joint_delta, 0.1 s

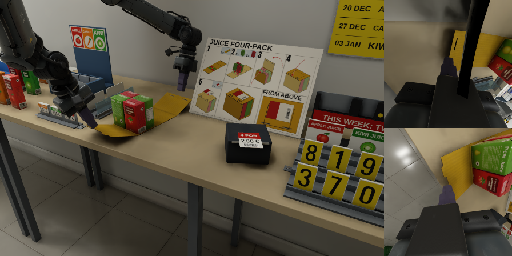R joints -19 41 -90 93 41 -27 -69, -11 -149 74, 31 24 -92, 72 58 39, 0. L joints -4 1 -1 71 -52 -74 4, 296 144 69, -22 -20 -96, -69 -66 30, 0. Torso joints 774. Base. Camera 181 -948 458, 13 88 -46, 99 -14 1

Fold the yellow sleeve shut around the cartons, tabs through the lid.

R485469499402527602543501 L546507514403504535467500 B500500500
